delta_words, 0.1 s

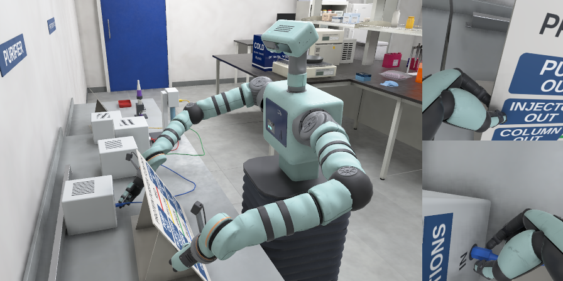R -318 679 1018, -49 30 -82, -14 90 42, 11, tips 13 23 104, 12 56 105, 6 36 58. L -66 581 651, -8 56 82, 74 -52 43, 0, tips 13 -34 104, 14 -44 105, 6 -38 53. Base. Camera 1582, 0 39 92, 100 -1 0

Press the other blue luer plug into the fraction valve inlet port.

R right 11 up 4 away 11 open 4t500496500i501503499m499500504 L right 0 tipaway 0t503486494i503515494m500500500
